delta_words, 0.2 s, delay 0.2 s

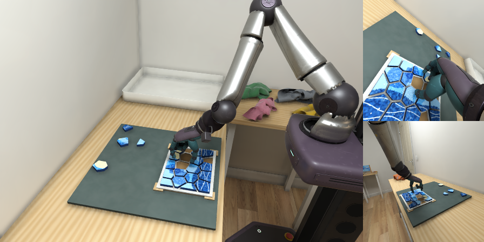R 38 591 703, 0 100 0, -95 0 30, 34, tips 15 13 124, 15 81 126, 6 43 74, -9 40 66, -22 39 59. Base. Camera 659, 3 53 85, 100 -5 0

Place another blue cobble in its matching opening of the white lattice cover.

R left 114 up 1 away 64 cw 22 open 1t500500500i500500500m500500500r500500500l500500500 B500500500
